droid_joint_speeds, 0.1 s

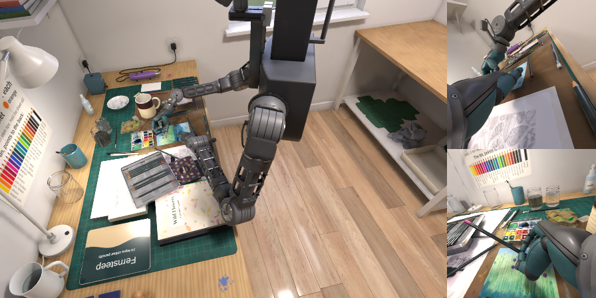R joints 33 24 -42 77 76 -46 12, 590 -28 767, -23 67 -70, 95 32 -1, 0, tips 18 37 105, 19 53 108, 7 45 63, -10 43 56. L joints 8 29 -48 115 14 -46 14, 424 -3 726, 19 -18 -97, -71 66 -26, 21, tips 55 -104 75, 24 -134 108, 5 -146 109, -15 -135 107. Torso joints 369. Base. Camera 23 804 1678, 18 -64 -75, -98 -22 -5

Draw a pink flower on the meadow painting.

[0.00, 0.01, 0.02, -0.01, 0.03, -0.01, -0.04, 1.00, 0.000, 0.000, 0.000, 0.000, 0.000, 0.000, 0.000, 0.000, 0.000, 0.000, 0.000, 0.000, 0.00, 0.00, 0.00, 0.00, 0.00, 0.00, 0.00, 0.94, 0.000, 0.000, 0.000, 0.000, 0.000, 0.000, 0.000, 0.000, 0.000, 0.000, 0.000, 0.000, 0.000, 0.000, 0.000, 0.00]
